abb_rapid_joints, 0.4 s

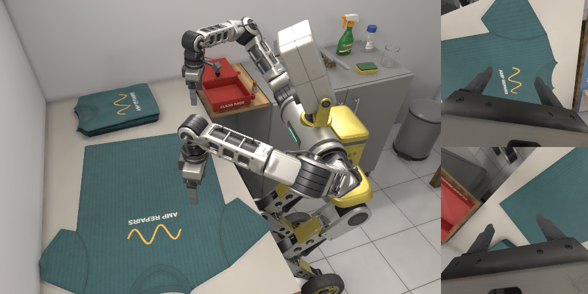R joints 149 44 -124 93 -50 100 -119, 402 -247 1015, 0 0 -100, 36 93 0, 90. L joints 138 29 -121 77 130 -96 17, 471 185 1001, 0 0 -100, 37 93 0, 90. Torso joints 219. Base. Camera 540 829 1748, -15 -72 -68, -98 21 -1
T_ROB_R: MoveAbsJ [149.1,43.6,-124.3,92.5,-50.0,100.0,-118.9], vmax, fine, tool0;
T_ROB_R: g_MoveTo 90.0;
T_ROB_L: MoveAbsJ [137.6,29.0,-120.8,76.8,130.0,-96.2,17.2], vmax, fine, tool0;
T_ROB_L: g_MoveTo 89.9;
Set_torso [219.4];
Set_base [0.0,0.0,0.0];

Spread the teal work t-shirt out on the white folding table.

T_ROB_R: MoveAbsJ [142.4,45.2,-125.7,91.2,-55.9,95.0,-106.5], vmax, fine, tool0;
T_ROB_R: g_MoveTo 80.0;
T_ROB_L: MoveAbsJ [134.3,38.3,-121.5,81.3,123.0,-94.3,-2.9], vmax, fine, tool0;
T_ROB_L: g_MoveTo 79.9;
Set_base [-0.2,0.0,0.0];
